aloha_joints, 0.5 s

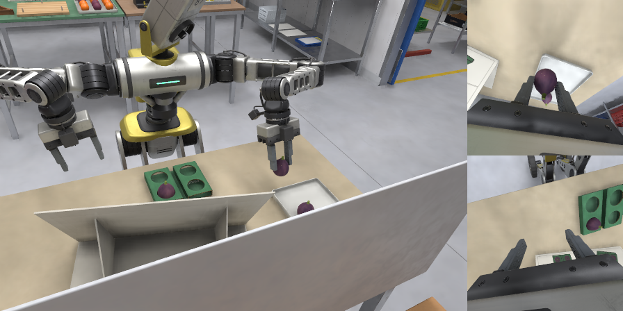R joints 135 71 -114 116 -62 95 -137, 349 -283 149, -1 17 -98, -3 98 17, 78. L joints 101 50 -86 107 -98 92 -115, 487 220 119, 34 6 -94, -16 99 0, 43. Torso joints 324. Base. Camera 1113 -237 712, -71 35 -61, 39 92 7
[1.771, 0.876, -1.494, 1.873, -1.702, 1.613, -2.002, 0.39, 2.361, 1.246, -1.994, 2.019, -1.074, 1.656, -2.395, 0.71, 0.324, 0.000, 0.000, 0.000]

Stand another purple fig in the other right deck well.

[1.794, 0.676, -1.483, 2.036, -1.652, 1.604, -1.852, 0.37, 2.362, 1.246, -1.993, 2.019, -1.073, 1.657, -2.395, 0.71, 0.323, 0.000, 0.000, 0.000]
